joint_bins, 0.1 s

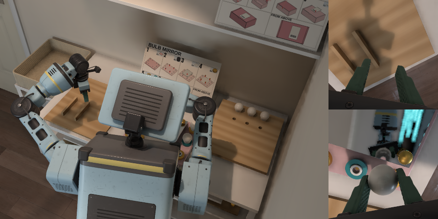R joints 136 4 -89 90 -79 93 -17, 461 55 111, 1 -2 -100, -97 -24 0, 44. L joints 135 56 -80 97 98 -107 -18, 525 337 174, 1 0 -100, -87 -49 -1, 43. Torso joints 285. Base. Camera -675 -225 1470, 67 9 -74, 16 -99 2

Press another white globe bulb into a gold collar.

127 121 127 124 127 127 131 78 128 128 128 128 128 128 128 99 128 128 128 128
